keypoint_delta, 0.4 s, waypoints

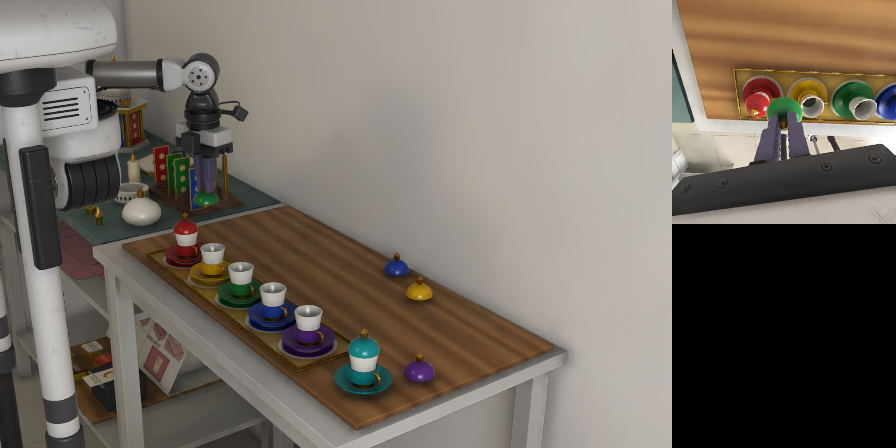R -250 609 1742, 0 100 0, 78 0 -62, 11. Base. Camera 1555, 0 37 93, 100 -1 0

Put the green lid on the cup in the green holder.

R567528377503501495496501501 B500500500
